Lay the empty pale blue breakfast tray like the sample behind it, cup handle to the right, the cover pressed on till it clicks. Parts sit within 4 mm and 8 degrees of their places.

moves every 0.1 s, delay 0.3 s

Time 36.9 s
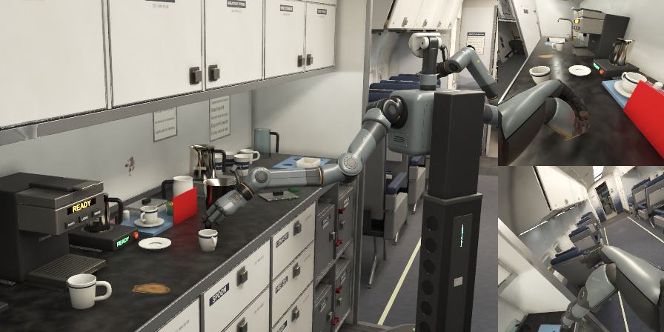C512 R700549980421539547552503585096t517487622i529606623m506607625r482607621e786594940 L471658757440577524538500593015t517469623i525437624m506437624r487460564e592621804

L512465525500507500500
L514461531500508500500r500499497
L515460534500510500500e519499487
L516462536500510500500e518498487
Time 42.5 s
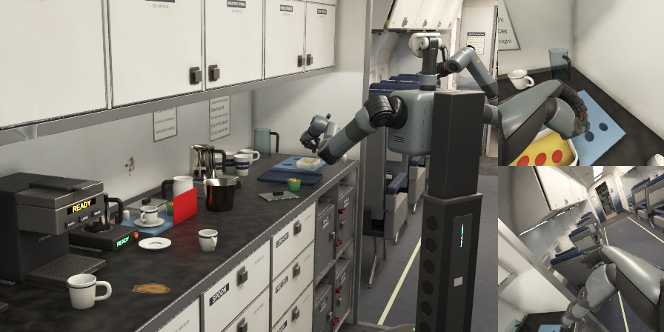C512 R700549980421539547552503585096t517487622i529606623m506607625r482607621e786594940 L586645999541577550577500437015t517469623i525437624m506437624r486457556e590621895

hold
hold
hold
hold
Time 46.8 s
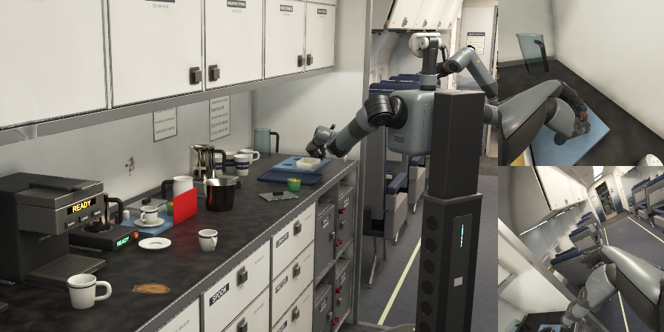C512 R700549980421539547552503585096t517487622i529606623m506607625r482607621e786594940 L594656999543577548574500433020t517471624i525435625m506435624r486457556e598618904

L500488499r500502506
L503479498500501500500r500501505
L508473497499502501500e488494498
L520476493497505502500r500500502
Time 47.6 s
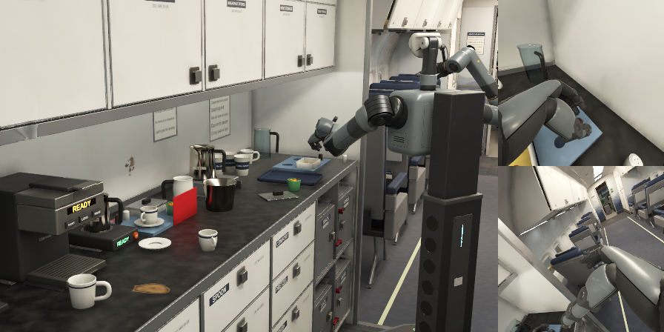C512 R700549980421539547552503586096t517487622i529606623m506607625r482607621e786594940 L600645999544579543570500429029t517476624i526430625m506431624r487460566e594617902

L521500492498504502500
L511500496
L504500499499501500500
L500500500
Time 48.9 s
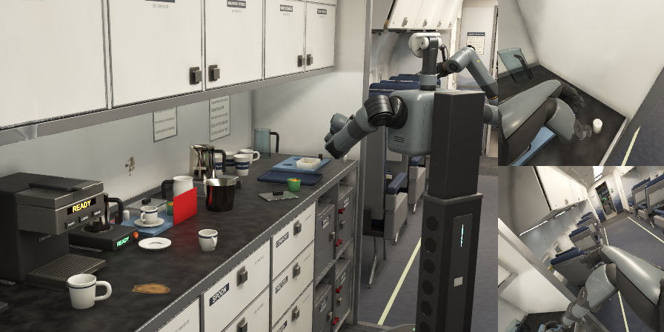C512 R700549980421539547552503585096t517487622i529606623m506607625r482607621e786594940 L619647999543584534562500421034t516479624i526428625m506428625r487460567e597618903

L508519506e512501505
L506515505e510500504
L505511503t500495500i500503500m500503500
L503506502t500493500i499506500m500505500
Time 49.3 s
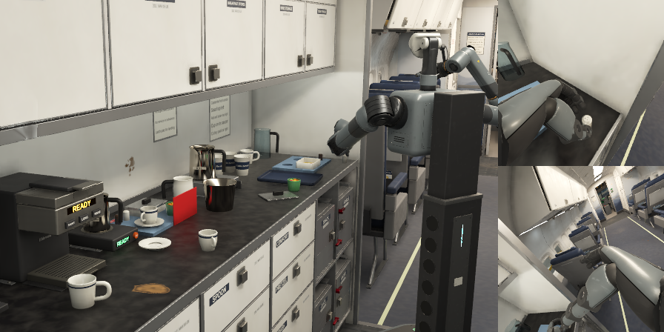C512 R700549980421539547552503585096t517487622i529606623m506607625r482607621e786594940 L623655999543584533561500421034t516479624i526428625m506428625r487460567e600617906

L501503501m500505500
Lt500495500i499506500m500505500
Lt500495500i499506500m500505500
Lt500495500i499506500m500505500
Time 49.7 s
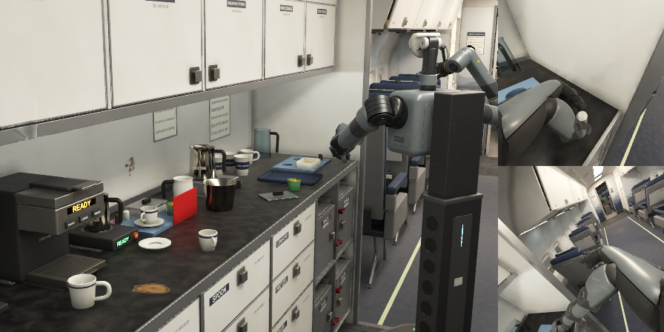C512 R700549980421539547552503585096t517487622i529606623m506607625r482607621e786594940 L624658999543584533561500421024t516473624i525433625m506432625r487460567e603617907

Lt500497500i499506500m500502500
Lt500497499i500502499
Lt501492497i500503498m500503498r500500499
Lt501488496i500505498m500505498r500500497
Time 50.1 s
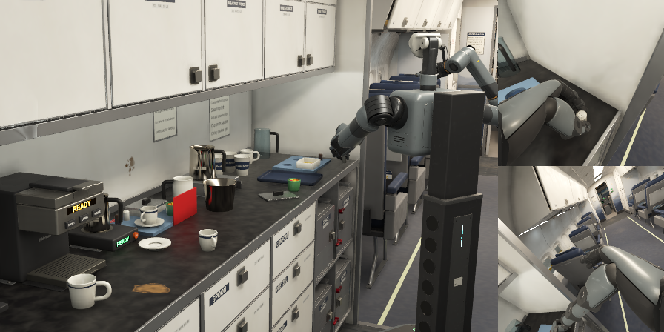C512 R700549980421539547552503585096t517487622i529606623m506607625r482607621e786594940 L624658999543584533561500421017t516470624i525438625m506436625r487460567e603617907

Lt501490498i500504499
L500499499t501492498i500505499r500500497
L498492499r500500497
L495483499500501500500r500500497
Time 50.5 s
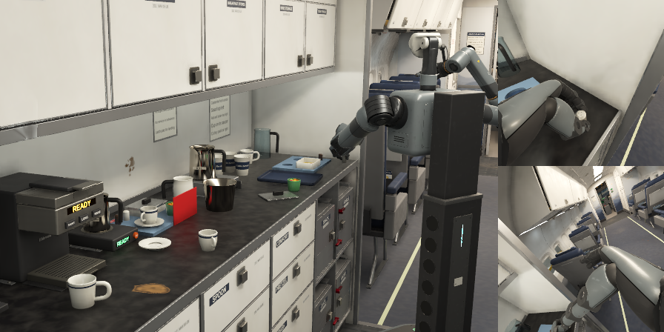C512 R700549980421539547552503585096t517487622i529606623m506607625r482607621e786594940 L624658999543584533561500421015t517469623i525438625m506436625r487460564e603617907

L485475496500505500500
L474472493500508500500t501491498r500500497
L462475490500510500500
L456483488500511500500
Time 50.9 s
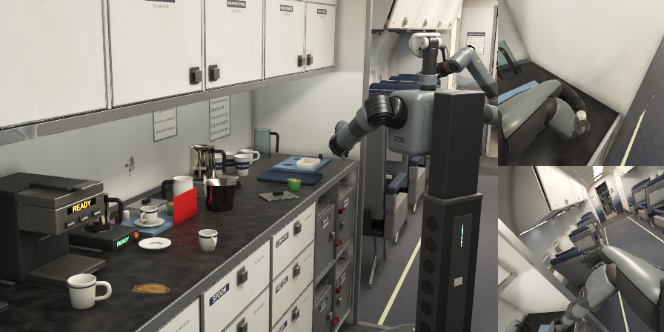C512 R700550981421539547552503585096t517487622i529606623m506607625r482607621e786594940 L622652999544584532559500419015t517469624i525439625m506436625r487460561e599616906

L451491488500511499500t501490497r500499498
L451498488500510499500t501489497
L453506488500510500500i500505498m500505498e481487492
L457512489500510501500t501488497i500506498m500506498r500499499
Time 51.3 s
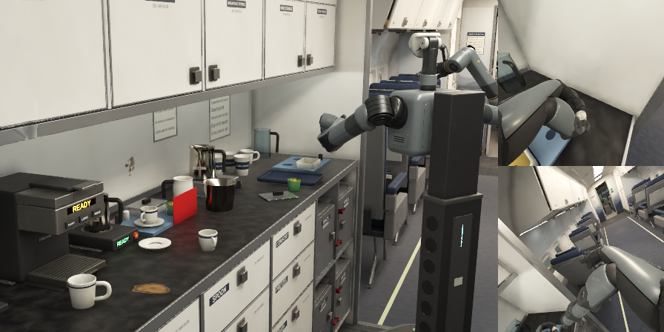C512 R700549980421539547552503586096t517487622i529606623m506607625r482607621e786594940 L604645999548584525546500411015t517469624i525439625m506436625r487459558e587611902

L466514491500508500500
L477513494500506500500r500499499
L489508497
hold
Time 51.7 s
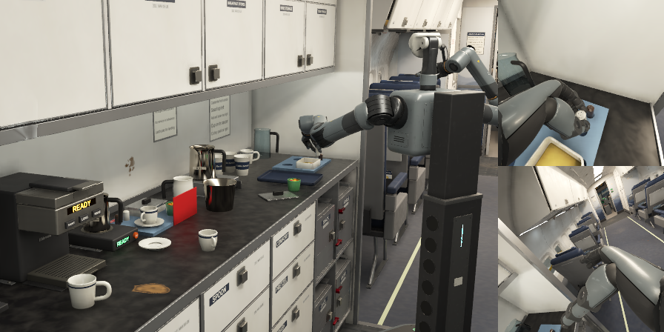C512 R700549980421539547552503586096t517487622i529606623m506607625r482607621e786594940 L586649999552584519533500406014t517468624i525439625m506436625r487458557e581606900

Lt501490497i500505499m500505498
Lt500492498i500504499m500504498
hold
hold
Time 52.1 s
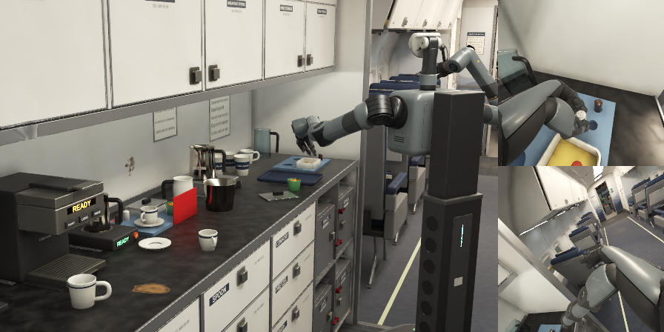C512 R700549980421539547552503585096t517487622i529606623m506607625r482607621e786594940 L583651999552584517531501405014t517468624i525439625m506436625r486458556e582606900

Lt501492498
hold
hold
L501500500
L502501501
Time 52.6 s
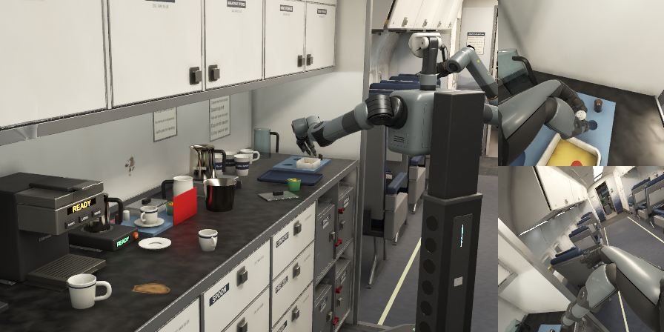C512 R700549980421539547552503585096t517487622i529606623m506607625r482607621e786594940 L583651999552584517531500405015t516469624i525439625m506436624r486458556e582606900

L504502501
L505503501
L505503501
L505503502
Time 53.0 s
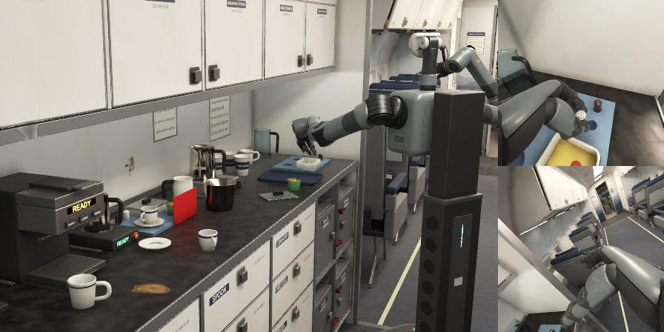C512 R700549980421539547552503585096t517487622i529606623m506607625r482607621e786594940 L584651999552584517531500405015t516469624i525439625m506436624r486458556e582606901

L505502502
L505502502
L505502501
L504503501
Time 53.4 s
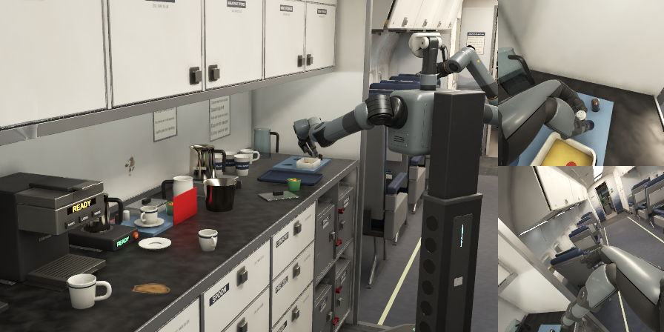C512 R700549980421539547552503585096t517487622i529606623m506607625r482607621e786594940 L586653999552584517531500405015t516469624i525439625m506436624r486458556e583607901

L504503501
L504503501
L503503501
L502504500
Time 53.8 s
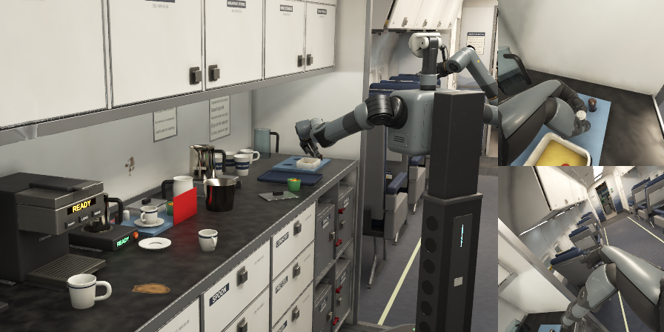C512 R700549980421539547552503585096t517487622i529606623m506607625r482607621e786594940 L588654999552584517531500405015t516469624i525439625m506436624r486458556e584607902

L501505500
L500506500
L499504500
L499503500
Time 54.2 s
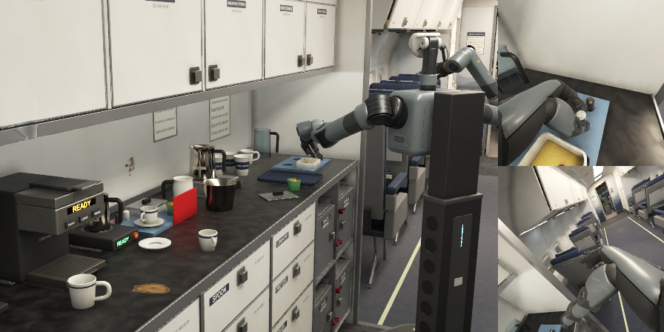C512 R700549980421539547552503585096t517487622i529606623m506607625r482607621e786594940 L589655999552584517531500405015t516469624i525439625m506436624r486458556e585608902

L500503500
L500503500
L500504500
L499505500
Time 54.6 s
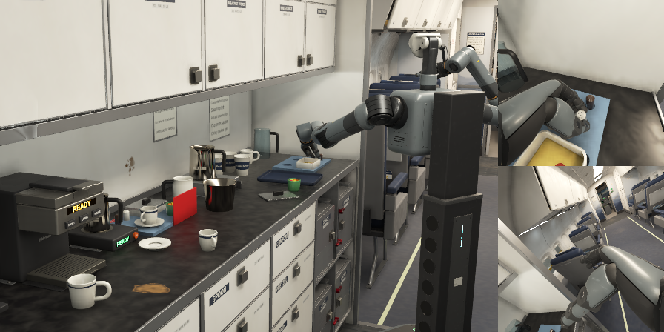C512 R700549980421539547552503585096t517487622i529606623m506607625r482607621e786594940 L589657999552584517531500405015t516469624i525439625m506436624r486458556e586608902

L499500500t501489497i500505499m500505499
Li500506498
hold
hold
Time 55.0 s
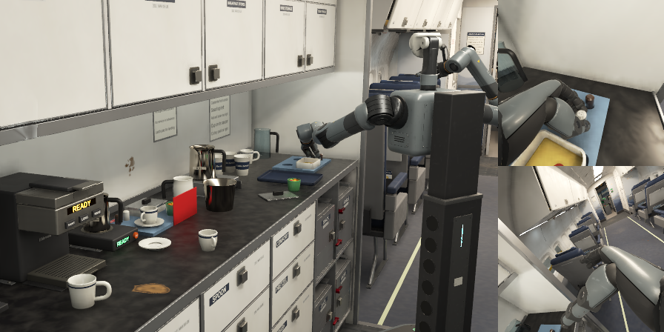C512 R700549980421539547552503585096t517487622i529606623m506607625r482607621e786594940 L589658999552584518531501405015t517469624i525439625m506436624r486458556e586608903

hold
hold
L500500499t500491498i500504499
Lt500497499i500502499m500502499
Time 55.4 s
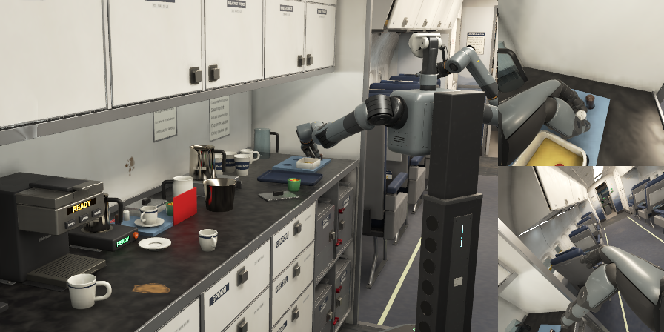C512 R700549980421539547552503585096t517487622i529606623m506607625r482607621e786594940 L589657999552584517531501405014t517469624i525439625m506436625r486458556e586608903

Lt500501500i500499500m500499500
L500500500t500501500i500499500
Lt500502500i500498500m500498500
Lt500502500i500498500m500498500
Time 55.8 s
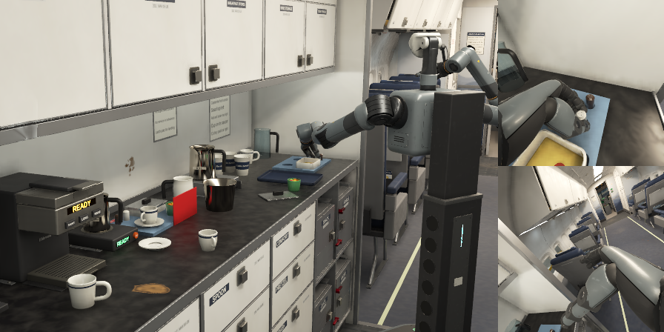C512 R700549980421539547552503585096t517487622i529606623m506607625r482607621e786594940 L589657999552584517531501405015t517469624i525439625m506436625r486458556e585608902

Lt500505500i501494500m500495500r500500501
L500498500t500505500i501494500m500495500r500501505
L500492500m500498500r500502507
L499483498r500502507
